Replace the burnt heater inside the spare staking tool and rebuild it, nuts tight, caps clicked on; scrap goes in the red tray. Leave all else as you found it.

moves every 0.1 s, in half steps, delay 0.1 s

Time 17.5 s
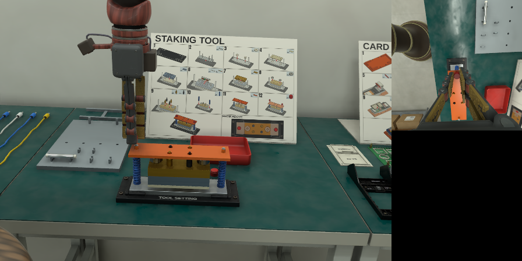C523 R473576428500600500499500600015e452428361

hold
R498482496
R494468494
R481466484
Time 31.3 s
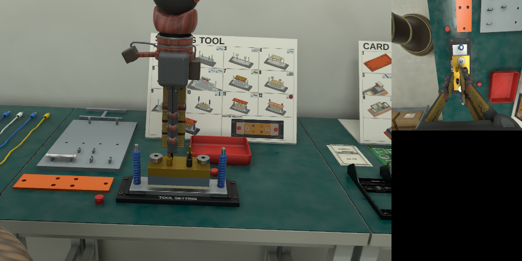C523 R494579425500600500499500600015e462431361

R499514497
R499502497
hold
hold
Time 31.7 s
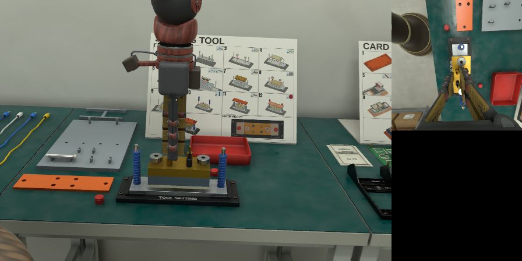C523 R494582425500600500499500600015e463433363

R498496499500500500485
hold
hold
R501498498
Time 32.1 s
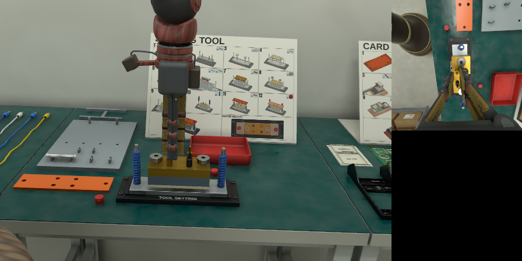C523 R494582425500600500499500600015e463433363

hold
hold
hold
hold
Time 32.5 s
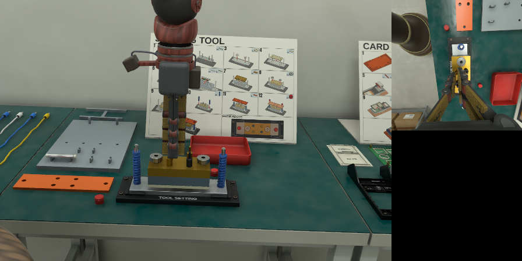C523 R494582425500600500499500600004e463433363

hold
hold
R499494497
R499482497
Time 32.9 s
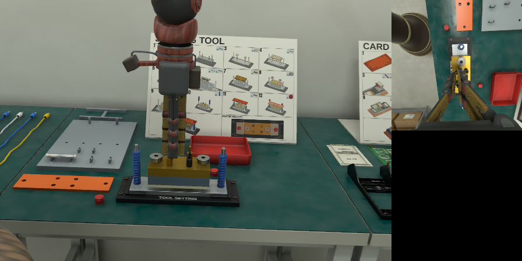C523 R494582425500600500499500600003e463433363

R498466499
R498446499
R494430503
R485430517
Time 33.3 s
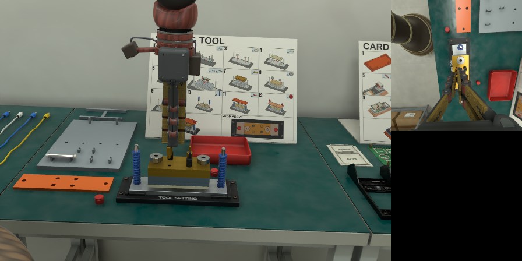C523 R494574425500600500499500600003e461430360

R475442534
R460464558
R446480577
R439500585
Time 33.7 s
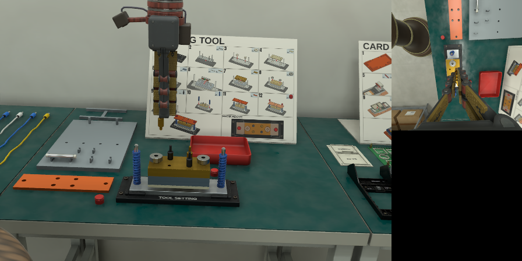C523 R487564435500600499499501600003e457427359

R438510587
R440520583
R441526581
R442534580
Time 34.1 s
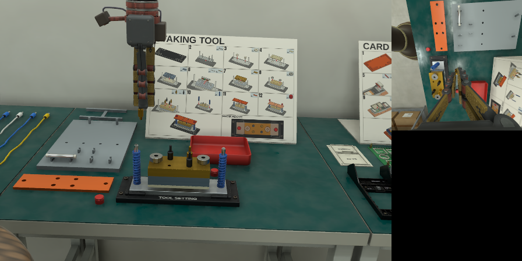C523 R474567454500600499499501600003e452434371

R443540578
R446546577
R450550575
R458556561
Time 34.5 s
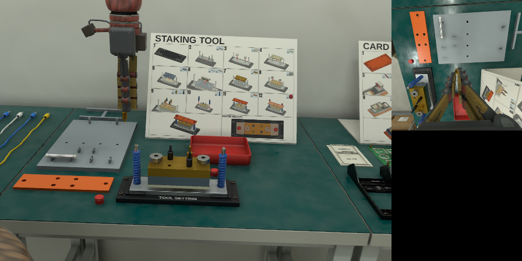C523 R462576471500600499499501600003e448445385

R468556546
R482548527
R495536509
R501518498
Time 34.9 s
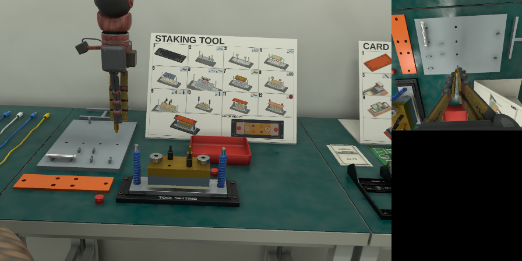C523 R456588481500600499499501600003e444458394

hold
hold
hold
R501512498
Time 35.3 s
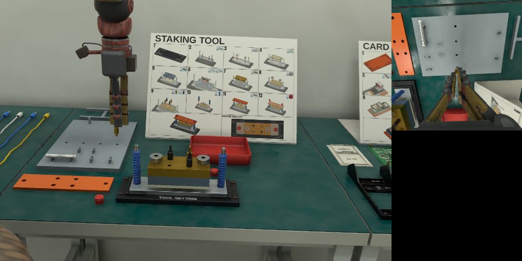C523 R456590480500600500499500600003e445459395

R502528501
R500532500
R500524500
R501514498
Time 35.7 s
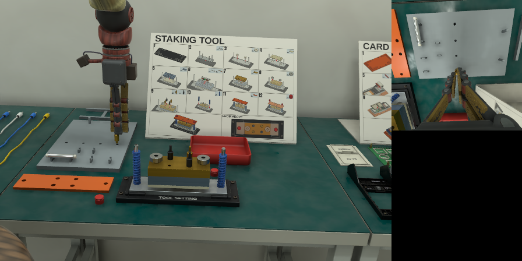C523 R456596481500600499499501600003e445463397

R502510497
R502506497
hold
hold
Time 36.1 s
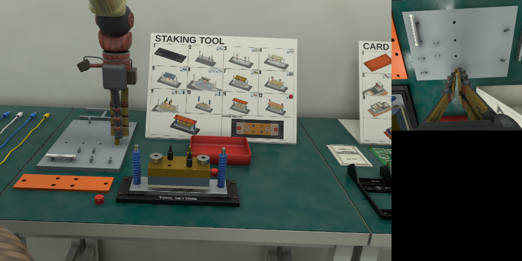C523 R456598481500600500499500600003e445464398

R502500497500500500510
R500500496500500500509
hold
hold
R501496498
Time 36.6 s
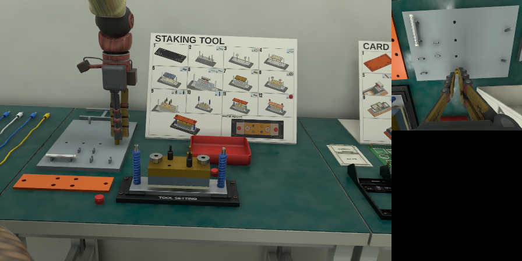C523 R456599481500600500499500600013e445465398

hold
R502482497
R502460497
R508440491
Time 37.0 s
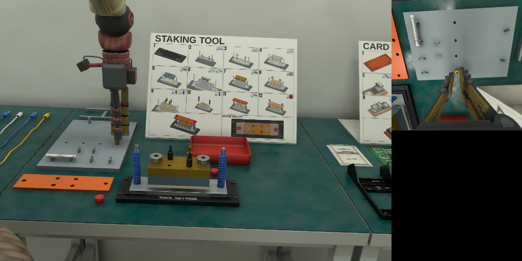C523 R456597481500600500499500600015e445464397

R518434478
R534438457
R552440435
R562444421
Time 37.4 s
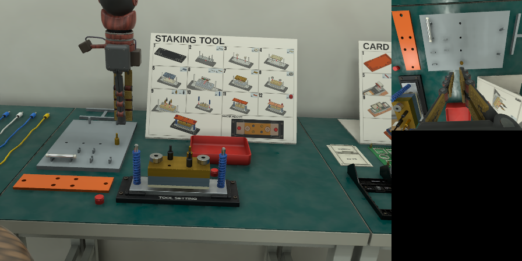C523 R461584475500600500499500600015e446454391

R565450415
R566460414
R569466413
R571470409
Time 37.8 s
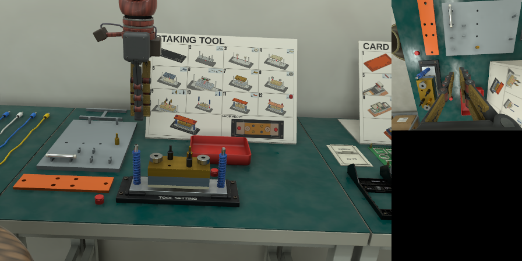C523 R474574457500600501499499600015e452441378

R572476408
R567488412
R560500424
R545514443
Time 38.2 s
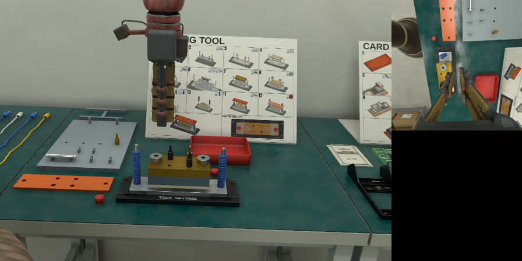C523 R489571438499600501499499600015e458432366

R525520468
R509518484
hold
hold
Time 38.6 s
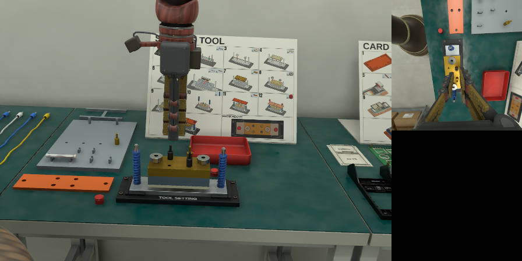C523 R494575432500600500499500600015e461432364

hold
hold
hold
R501514498
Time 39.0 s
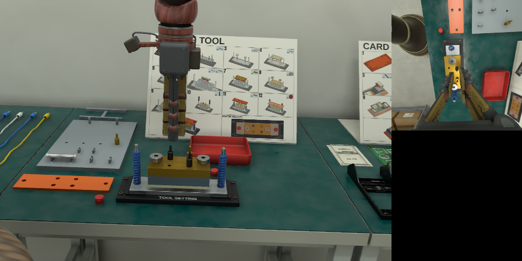C523 R493575432500600500499500600015e461432364

R501528498
R501532498
R501524498
R499514497
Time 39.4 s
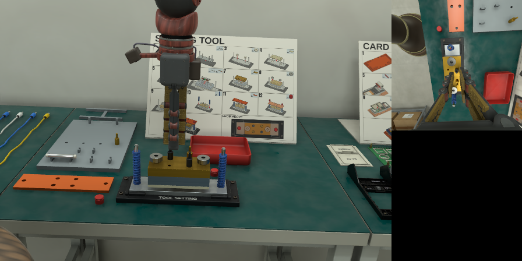C523 R494581432500600500499500600015e463435366

Re505500512
hold
hold
R499498497500500500485
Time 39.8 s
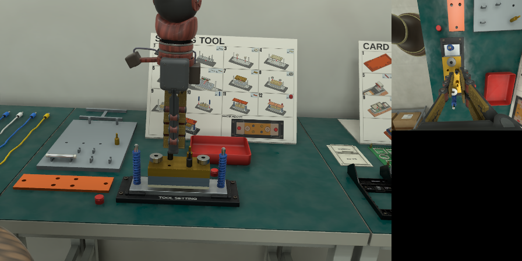C523 R494582432500600500499500600015e463436367

hold
hold
hold
hold
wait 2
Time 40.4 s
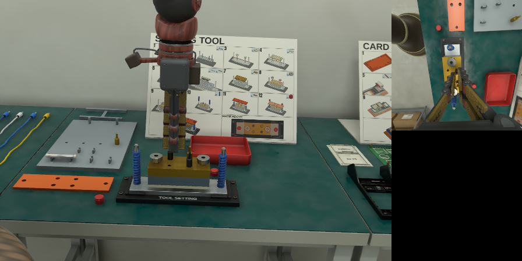C523 R494582432500600500499500600005e463436367

hold
hold
hold
R499494497
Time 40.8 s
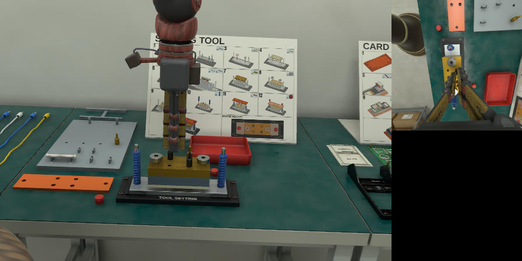C523 R494582432500600500499500600003e463436367

R499482497
R499468497
R498452499
R496444502
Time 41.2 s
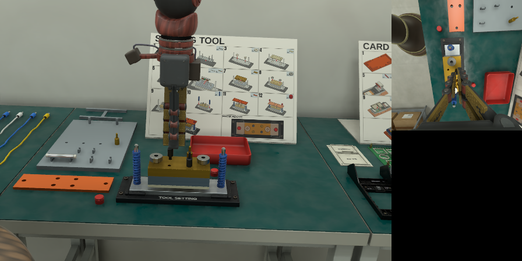C523 R494579432500600500499500600003e462434366

R484452516
R466466531500500500500
R446480550
R431490567
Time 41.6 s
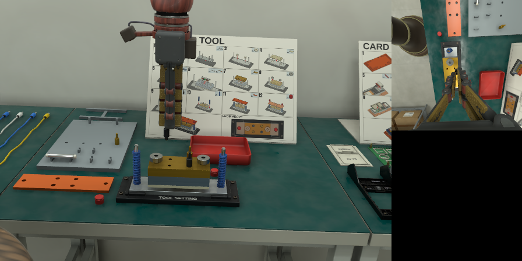C523 R490570435500600500499500600003e459430364

R426500572
R423508573
R424514571
R424518571
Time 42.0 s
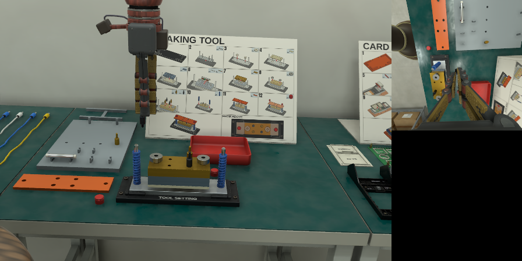C523 R475570451501600499499501600003e452435372

R425522570
R427526571
R429532570
R432538565
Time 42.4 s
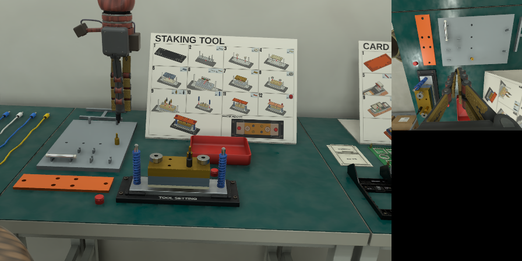C523 R459575467501600499499501600003e445443383

R443544555
R457546542
R475542523
R493532505
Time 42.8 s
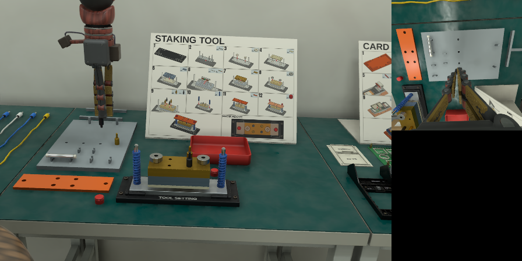C523 R446585480501600499499501600003e439455393

R501516498
hold
hold
hold
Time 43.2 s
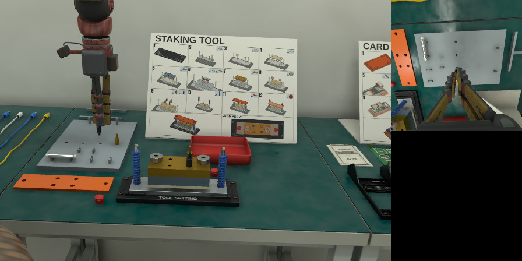C523 R445590481500600500499500600003e439458395

hold
R501514498
R503528499
R503532499
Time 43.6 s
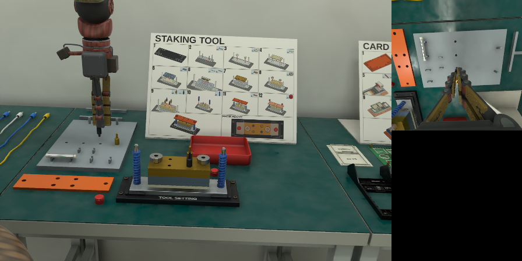C523 R445592481500600500499500600003e439459396

R503520499
R500516496
R500510496
hold
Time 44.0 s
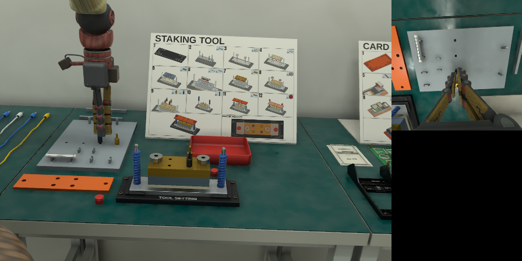C523 R445598481500600500499500600003e439463397

R501500498
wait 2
R501498498500500500510
R501498498500500500509
hold
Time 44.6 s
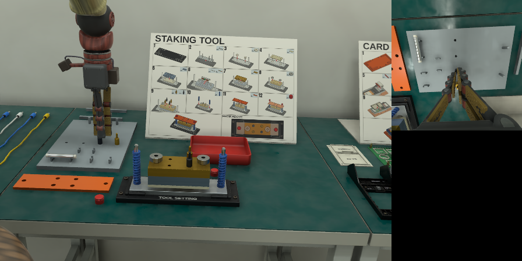C523 R445598481500600500499500600003e439464398

hold
R502498497
hold
R502482497
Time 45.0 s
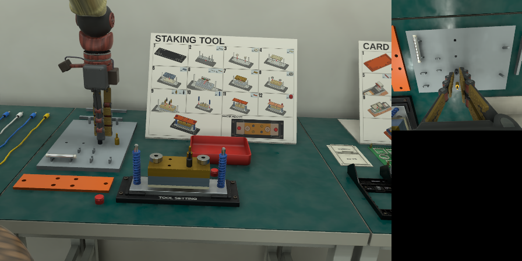C523 R445598481500600500499500600015e439464398

R501462498
R507446492
R517444482
R533446466
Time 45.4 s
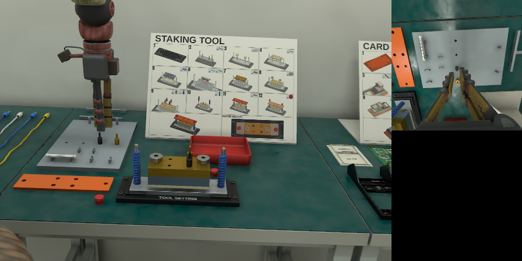C523 R446591480500600500499500600015e439459396

R554448450
R569450436
R574456428
R575462426
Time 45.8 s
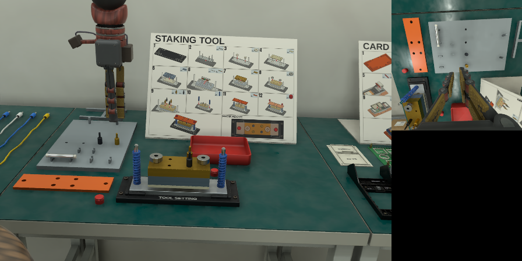C523 R457581469500600501499499600015e444448387

R577466427
R580472426
R581474424
R581476424
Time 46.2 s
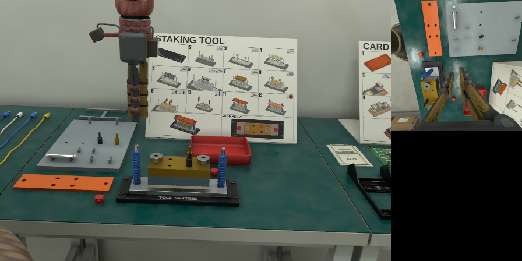C523 R474574454500600501499499600015e451438376

R582478423
R582484423
R581490424
R575498430
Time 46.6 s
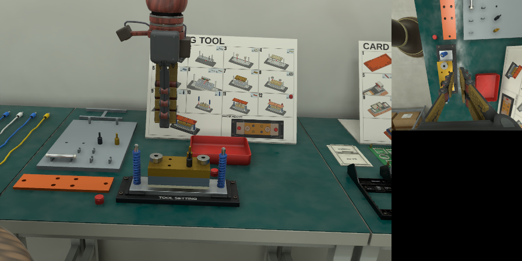C523 R491571438500600501499499600015e459432366

R564506438
R546514453
R526520471
R511516488
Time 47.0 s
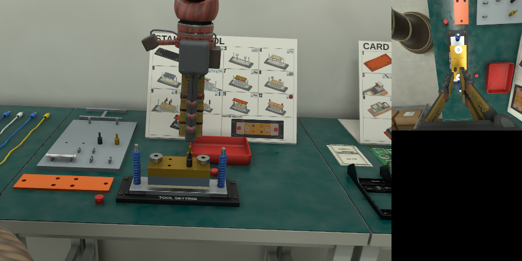C523 R503573426499600500499500600015e465431360

hold
hold
hold
hold
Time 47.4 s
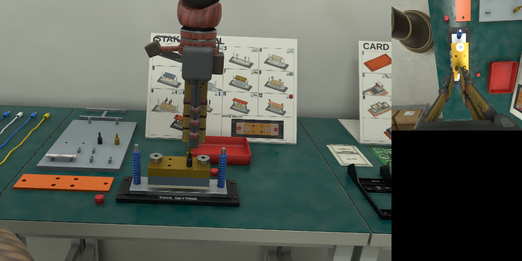C523 R504575425500600500499500600015e466432360

hold
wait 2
R497496498
hold
hold
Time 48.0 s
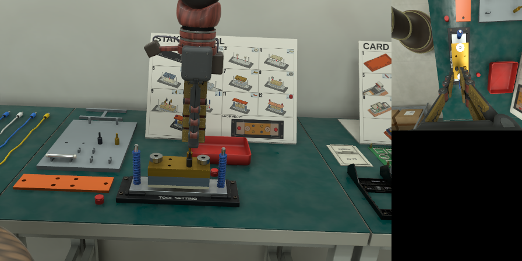C523 R503575425500600500499500600015e466432360

hold
R500512500
R501528498
R499532497
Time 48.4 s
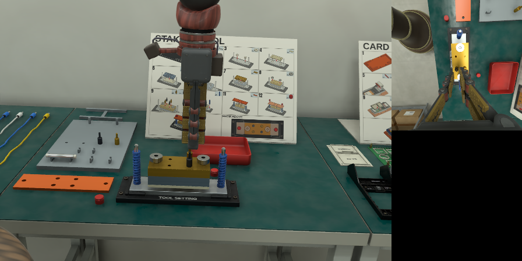C523 R503577425500600500499500600015e466432361

R499524497
R499512497
hold
R498496499
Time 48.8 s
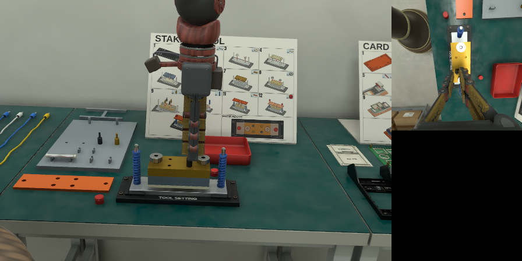C523 R504582425500600500499500600015e468435363

hold
R498498499500500500485
hold
hold
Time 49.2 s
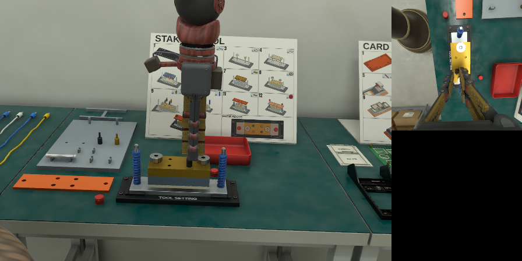C523 R504582425500600500499500600015e468435363

hold
hold
hold
hold
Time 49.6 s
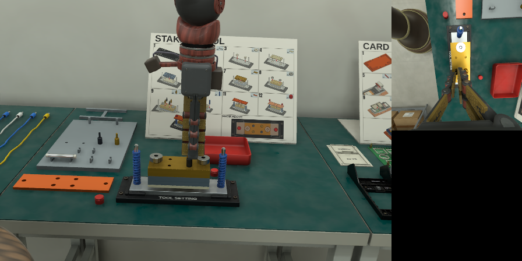C523 R504582425500600500499500600004e468435364

hold
hold
hold
R499494497
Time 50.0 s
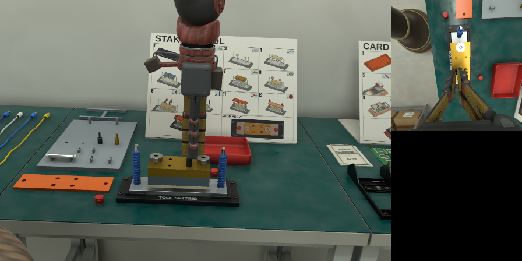C523 R504582425500600500499500600003e468435364

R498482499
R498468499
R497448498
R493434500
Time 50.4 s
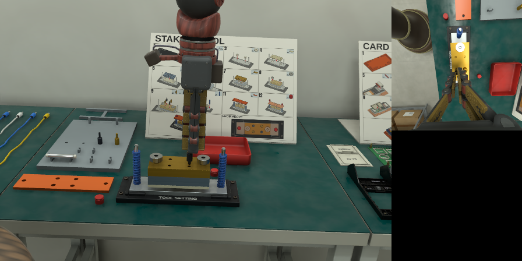C523 R504578425500600500499500600003e467434362

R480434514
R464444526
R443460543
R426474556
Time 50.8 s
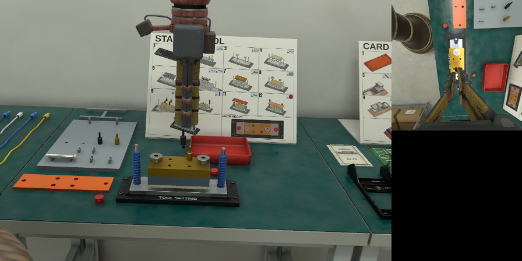C523 R498565429500600500499500600005e462428358

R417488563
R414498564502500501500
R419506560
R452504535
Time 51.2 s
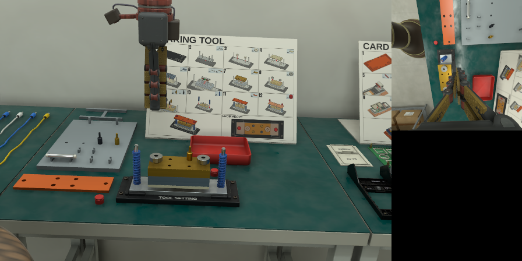C523 R481564443501600500499500600000e455429364

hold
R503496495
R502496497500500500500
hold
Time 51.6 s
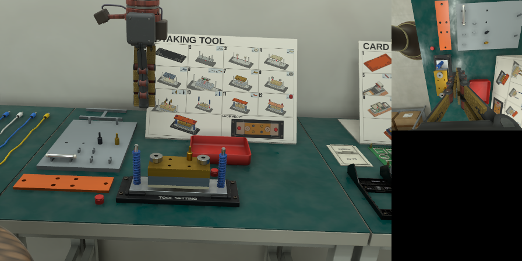C523 R477564446500600500499500600000e452430367

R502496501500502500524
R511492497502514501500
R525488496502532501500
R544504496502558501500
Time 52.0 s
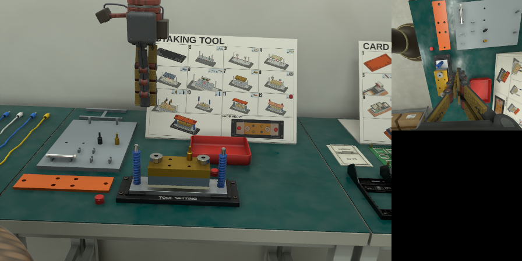C523 R478564447501600500506500600000e453430367

R559528497499580502500
R569548496499592502500
R571556497500594500500
R568558495501592498500
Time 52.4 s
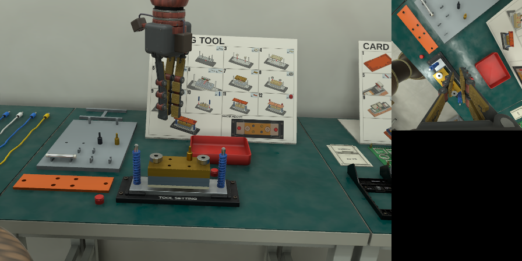C523 R491571446499600499561501579020e459435370

R559560495501584498500
R540556495501558498500
R523554497501530498500
R506558497501512498500
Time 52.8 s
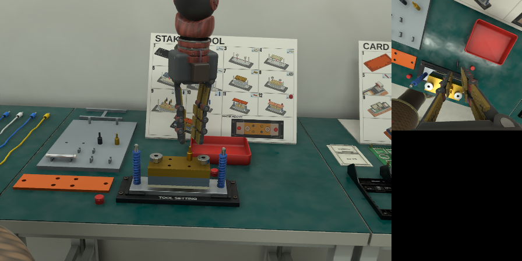C523 R502584446499600499592501538024e467444375

R501564498
R498552499
R498534499
R499514497
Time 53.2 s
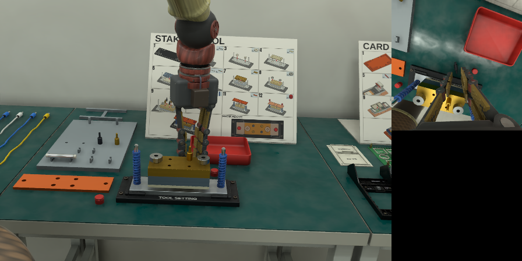C523 R503597446500600499594501535024e470451380

hold
hold
hold
R497514498501494498500
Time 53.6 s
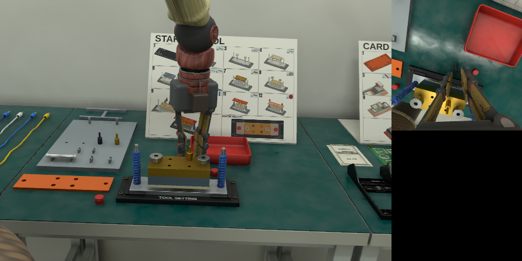C523 R503598446500600500593500536024e471453380

R494528499501488498500
R495534497500490500500
R500526500
R499514497
